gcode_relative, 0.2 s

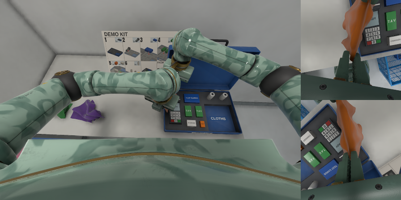R 398 -100 212, -15 8 -99, 46 89 0, 3. L 303 -46 213, 16 -7 -98, -45 -90 -1, 9. Base. Head 0 63. Camera 96 0 670, 45 0 -89, 0 -100 0

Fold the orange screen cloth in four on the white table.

T1 G91 G1 X0.0 Y0.0 Z0.0 A0.0 B0.0 C0.0 S5.3
T2 G91 G1 X0.0 Y0.0 Z0.0 A0.0 B0.0 C0.0 S5.5
M100 (base) 0.9 -1.7 -7.2
